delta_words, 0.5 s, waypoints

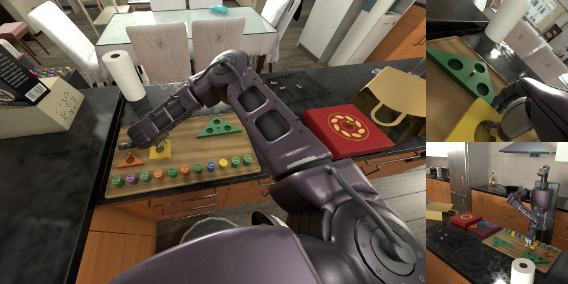R -213 484 325, 0 100 0, -19 0 98, 17, tips 13 24 104, 19 54 105, 5 54 105, -8 34 52, -17 33 47. Base. Head -19 56. Camera 544, 0 83 56, 100 0 0

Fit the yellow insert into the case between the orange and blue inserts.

R right 110 up 18 away 63 ccw 9 close 15t501510497i499494499m500497499r500500498l500501497 B500500500
